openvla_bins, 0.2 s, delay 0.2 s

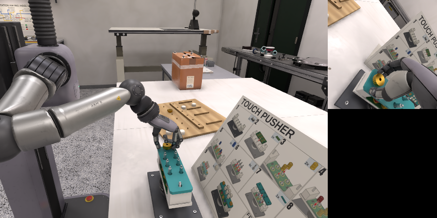R 7 111 641, -2 92 40, 100 -1 8, 32, tips 12 17 105, 20 61 105, 5 61 106, -8 34 55. Base. Camera 1220, 2 -92 -39

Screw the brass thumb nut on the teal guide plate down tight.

127 128 128 129 57 97 101 128 128 128 128 128 128 128 128 128 128 128 128 128 128 128
